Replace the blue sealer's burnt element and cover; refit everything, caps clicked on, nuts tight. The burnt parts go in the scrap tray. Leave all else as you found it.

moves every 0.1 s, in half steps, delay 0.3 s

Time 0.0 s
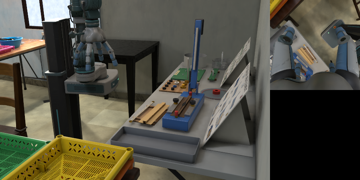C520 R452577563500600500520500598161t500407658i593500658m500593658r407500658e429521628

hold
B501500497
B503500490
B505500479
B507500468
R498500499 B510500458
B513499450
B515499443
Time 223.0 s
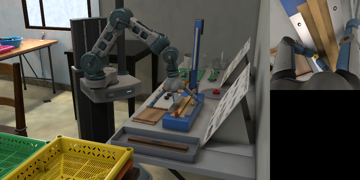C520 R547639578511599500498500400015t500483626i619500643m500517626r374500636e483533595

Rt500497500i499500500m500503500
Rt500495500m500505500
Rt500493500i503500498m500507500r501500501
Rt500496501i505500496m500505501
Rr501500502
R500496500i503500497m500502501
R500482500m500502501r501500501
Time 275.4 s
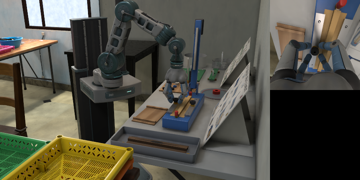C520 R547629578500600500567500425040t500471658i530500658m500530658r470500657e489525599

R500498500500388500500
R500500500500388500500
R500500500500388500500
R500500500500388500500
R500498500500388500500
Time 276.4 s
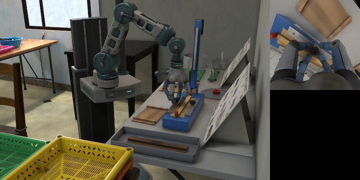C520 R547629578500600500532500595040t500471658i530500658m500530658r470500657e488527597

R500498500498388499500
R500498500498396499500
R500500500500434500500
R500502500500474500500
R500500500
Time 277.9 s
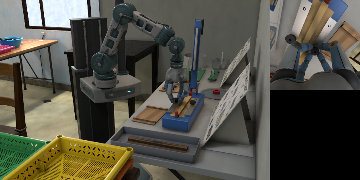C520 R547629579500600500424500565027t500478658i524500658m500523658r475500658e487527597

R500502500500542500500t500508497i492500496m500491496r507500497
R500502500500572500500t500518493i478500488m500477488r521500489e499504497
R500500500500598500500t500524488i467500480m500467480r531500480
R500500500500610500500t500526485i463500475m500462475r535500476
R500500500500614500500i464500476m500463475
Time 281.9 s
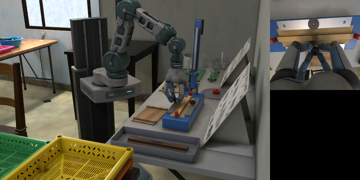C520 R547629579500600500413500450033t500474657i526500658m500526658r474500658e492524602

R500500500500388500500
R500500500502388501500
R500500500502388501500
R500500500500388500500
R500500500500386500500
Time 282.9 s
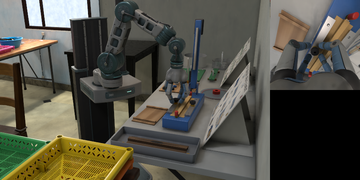C520 R547629579500600500586500449041t500470657i530500658m500530658r470500658e489525599

R500500500500388500500
R500500500500388500500
R500500500500386500500
R500500500500386500500
R500500500500388500500
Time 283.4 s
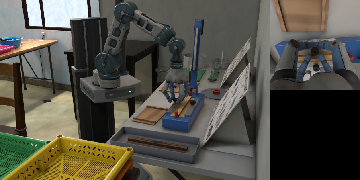C520 R547629579500600500587500548041t500470657i530500658m500530658r470500658e488526598

R498500499500388500500
R500500500500388500500
R500498500500388500500
R500498500500388500500
R500500500501388498500
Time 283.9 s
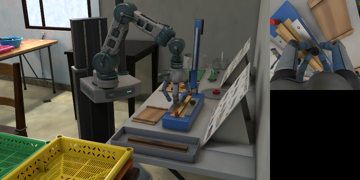C520 R547629579500600500502500600041t500470657i530500658m500530658r470500658e488527597

R500500500501394498500
R500500500500434500500
R500500500498476499500
hold
R498500499500500500500
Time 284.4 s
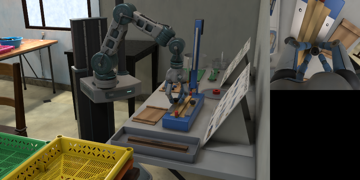C520 R547629578500600500423500563041t500470657i530500658m500530658r470500658e487527597

hold
Rt500505500i495500500m500494500r505500500
R500500500500502500500
R500500500500504500500t500505500i495500500r505500500
R500500500500508500500t500505500i495500500m500494500r505500500
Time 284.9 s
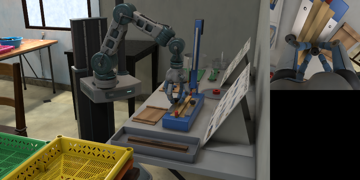C520 R547629578500600500421500562039t500471657i529500658m500529658r471500658e487527597

R499500502500510500500t500505500i495500500m500494500r505500500
R500500500500512500500t500505500i495500500m500494500r505500500
R500500500500514500500t500500499i494500500m500499500r505500500e497506496
R500500500500524500500t500509496i487500494m500486493r513500494
R500500500500540500500t500518490i474500484m500472483r526500484
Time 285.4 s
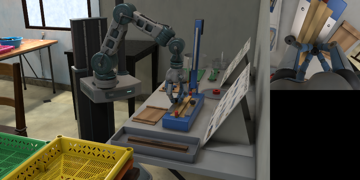C520 R547629579500600500426500567025t500478658i522500658m500522658r478500658e487527597

R500500500500570500500t500525486i465500475m500463475r536500475
R500498500500596500500
R500498500500610500500t500523487i466500477m500465476r534500477
R500498500500612500500
R500498500500612500500
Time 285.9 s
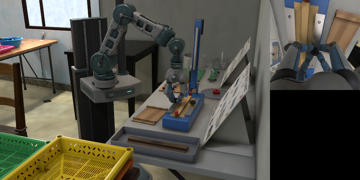C520 R547629579500600500468500595021t500480657i520500657m500520657r480500657e487528597

R500498500500614500500
R500498500500614500500
R500498500500612500500
R500498500500612500500
R500498500500614500500
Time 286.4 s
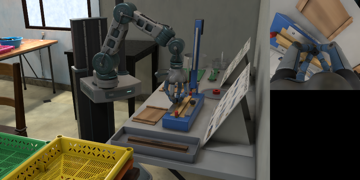C520 R547629579500600500566500575021t500480656i520500657m500520657r480500657e488526597

R500498500500614500500
R500498500502612501500
R500498500502612501500e503500499
R500498500500612500500
R500498500500614500500
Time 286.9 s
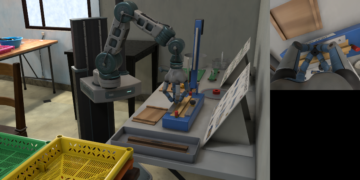C520 R547629579500600500598500481021t500480657i520500657m500520657r480500657e489525599

R500498500500614500500
R500498500500612500500
R500498500500612500500
R500498500500614500500
R500498500500614500500
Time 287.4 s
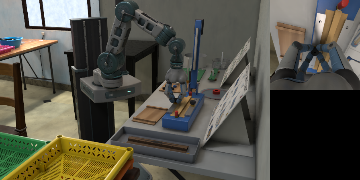C520 R547629578500600500533500406021t500480657i520500657m500520657r480500657e490525600

R500498500500612500500e501498503
R500498500500612500500
R500498500500612500500
R500498500500614500500
R500498500498612499500
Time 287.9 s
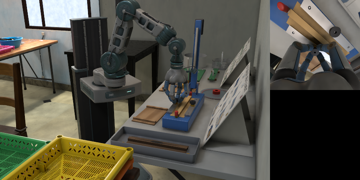C520 R547630578500600500435500424021t500480657i520500657m500520657r480500657e491524601

R500498500498604499500
R500498500500566500500
R500498500500526500500
hold
hold
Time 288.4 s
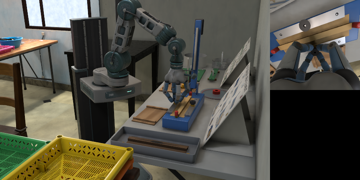C520 R547630578500600500400500504021t500480656i520500657m500520657r480500657e493523603

R500498500500496500500t500517491i474500484m500473484r527500483
R500498500500490500500t500506498i491500496m500490496r510500496
R500498500500470500500t500499500i501500500m500501500r499500500
R500500500500446500500t500497500i503500500m500503500r497500500
R500500500500418500500t500495499i505500499m500505499r495500499
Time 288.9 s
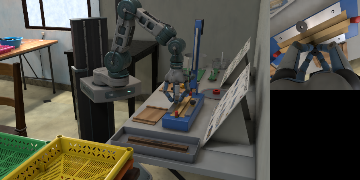C520 R547630578500600500400500503022t500480657i520500657m500520657r480500657e493523603

R500500500500398500500t500492500i508500499m500508499r492500499
R500500500500390500500t500494501i507500500
R500500500500388500500i504500501m500504501r496500501
R499500502500386500500e489506486
R499500502500386500500
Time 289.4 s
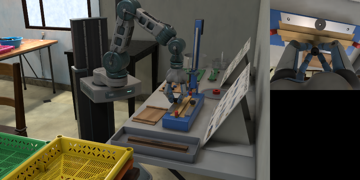C520 R547629578500600500426500433038t500471657i528500657m500528657r472500657e492524602

R498500499500388500500
R500500500502388501500
R500500500502388501500
R499500497500388500500
R500500500500386500500
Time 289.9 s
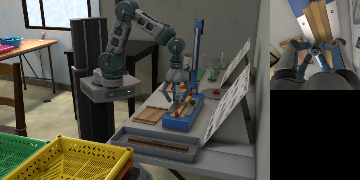C520 R547629579500600500521500402041t500471658i530500658m500530658r470500658e490525599

R500500500500388500500
R500500500500388500500
R500500500500388500500
R500500500500388500500
R500500500500388500500
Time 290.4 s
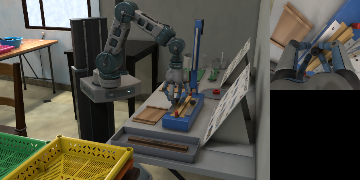C520 R547629578500600500595500468040t500471658i530500658m500530658r470500658e489526598

R500498500500386500500
R500498500500386500500
R500500500500388500500
R500500500500388500500
R500500500500388500500
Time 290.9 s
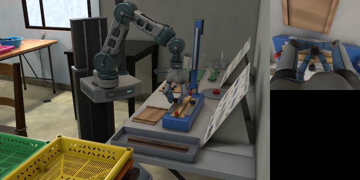C520 R547629578500600500575500566040t500471658i530500658m500530658r470500658e488526597

R500500500500388500500
R499500502500388500500
R500500500500388500500
R500500500500386500500
R500500500500394500500
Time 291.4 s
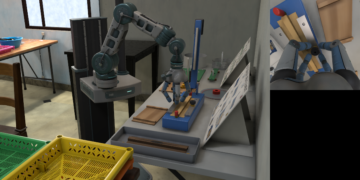C520 R547629579500600500481500598040t500471658i530500658m500530658r470500658e488527597

R500500500501434498500
R500500500501476498500
hold
hold
R500498500500502500500t500505500i494500500m500494500r506500500
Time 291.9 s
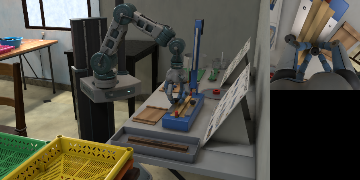C520 R547630579500600500421500561040t500471658i530500658m500530658r470500658e487528597

R500498500500504500500
R500500500498508499500t500505500i494500500m500494500r506500500
R500500500500510500500t500505500i494500500m500494500r506500500
R500500500500512500500t500505500i494500500m500494500r506500500
R500500500500514500500t500505500i499500500m500494500r506500500
R500500500500526500500t500504498i492500497m500492497r507500497
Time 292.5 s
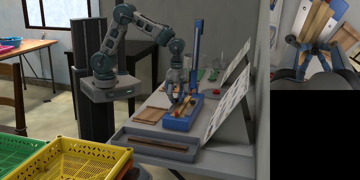C520 R547629579500600500424500564029t500476658i524500658m500524658r476500658e487527597

R500502500500542500500t500513493i478500488m500478488r521500488
R500502500500570500500t500518490i471500483m500472482r527500483e498504499
R500500500500598500500t500518490i471500483m500471482r528500483
R500498500500610500500t500520489i468500480m500469480r530500481
R500498500500612500500t500522487i466500477m500466477r533500478
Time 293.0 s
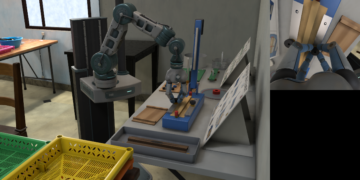C520 R547629579500600500444500583022t500480657i521500658m500520658r481500658e487528597

R500498500500614500500i464500475m500464475r534500476
R500498500500614500500t500522487i464500476
R500498500500612500500
R499498502500612500500
R499498502502614501500
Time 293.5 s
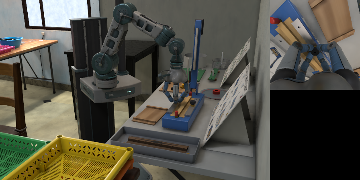C520 R547630578500600500541500591021t500480657i520500657m500520658r481500657e488527597

R499498502502614501500
R499498502500612500500
R499498502500612500500
R502498501500612500500e503500499
R502498501502612501500
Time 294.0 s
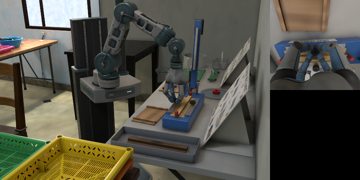C520 R547630578500600500599500511021t500480657i520500657m500520658r481500657e489526598

R502498501500614500500
R502498501500614500500
R502498501500612500500
R502498501500612500500
R502498501500614500500
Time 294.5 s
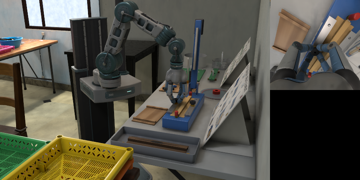C520 R547630578500600500559500420021t500480657i520500657m500520658r481500657e490525599

R502498501500614500500
R502498501500614500500
R502498501498614499500
R500498500498614499500
R500498500500614500500e500498504
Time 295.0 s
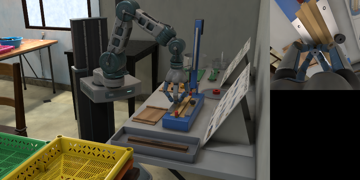C520 R547630579499600500461500408021t500480656i520500657m500520658r481500657e491524601

R500498500500616500500
R500498500500608500500
R500498500500572500500
hold
hold
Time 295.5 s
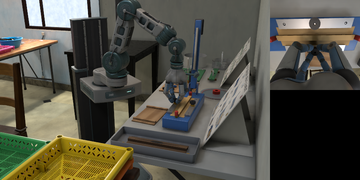C520 R547630579500600500401500485021t500480657i520500657m500520658r481500657e493523603

hold
R500496500t500511494i481500490m500480489r519500490
Rt500499500i501500500m500501500r499500500
R500494500t500498500i502500500m500502500r498500500
R500492500t500496500i504500500m500504500r496500500
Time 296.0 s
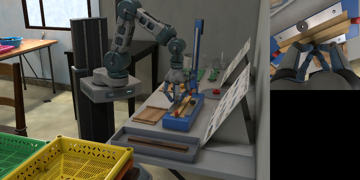C520 R547630579500600500400500504021t500480657i520500657m500520658r480500657e493523603

R500478500t500490500i510500499m500511499r490500499
R497460501500500500500t500477500i522500499m500523499r477500499
R480440510500484500500t500473501i527500500m500527500r472500500
R458432520500464500500t500481500m500520500r479500500
R428444530500444500500i511500500
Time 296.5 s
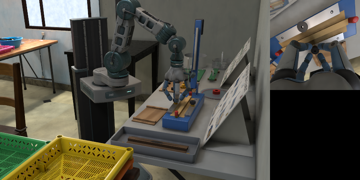C520 R547625579500600500400500506046t500467657i532500657m500532658r469500657e490522604

R409464539500434500500
R405480542502434501500
R411490540501440503500e399508512
R430498531501458503500e422508505
R450500521501478503500
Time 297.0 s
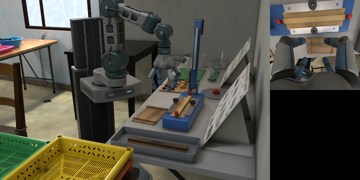C520 R528612587501600499409501459085t500448657i552500657m500552658r448500657e465521611

R475500510
hold
R499502502502500501500
hold
R500500500
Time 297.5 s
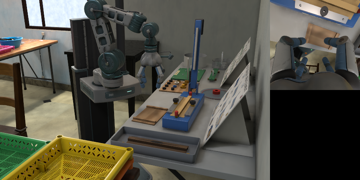C520 R517612592500600499419500441085t500448657i552500657m500552658r448500657e452522613

hold
hold
hold
hold
hold
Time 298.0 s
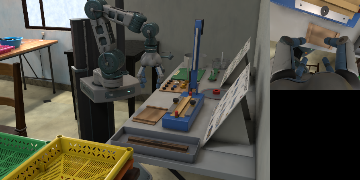C520 R517612592500600500419500441085t500448657i552500657m500552658r448500657e452522613

hold
hold
hold
hold
hold
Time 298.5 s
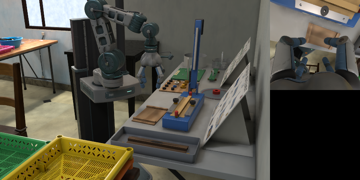C520 R517612592500600500419500441085t500448657i552500657m500552658r448500657e452522613

done
